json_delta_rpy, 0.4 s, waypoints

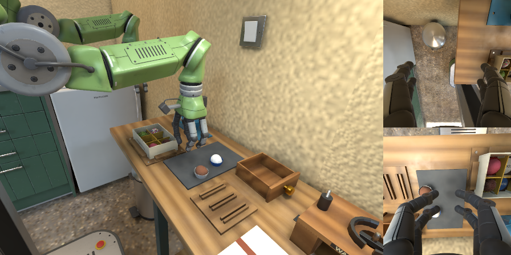R 440 -173 92, 0 2 -100, 0 100 2, 31, tips 18 -23 147, 18 23 147, -18 23 146, -18 -23 147. L 445 277 157, 0 -1 -100, 0 -100 1, 126, tips 18 74 147, 18 -74 147, -18 -74 147, -18 74 147. Base. Camera 161 -583 388, 51 73 -45, 83 -56 3

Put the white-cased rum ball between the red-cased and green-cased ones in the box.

{"right": {"position": {"x": 4.7, "y": -61.3, "z": -19.3}, "rotation": {"roll": -1.1, "pitch": 0.3, "yaw": 0.0}, "thumb": {"thumb_x": 0.0, "thumb_y": -0.4, "thumb_z": 0.4}, "index": {"index_x": 0.0, "index_y": -0.6, "index_z": -0.4}, "middle": {"middle_x": 0.0, "middle_y": -0.3, "middle_z": -0.5}, "ring": {"ring_x": 0.0, "ring_y": -0.2, "ring_z": -0.1}}, "left": {"position": {"x": 0.2, "y": -0.5, "z": 0.1}, "rotation": {"roll": 0.1, "pitch": 0.0, "yaw": 0.0}}, "base": {"forward": 0.1, "left": 0.0, "turn_left": 0.0}}
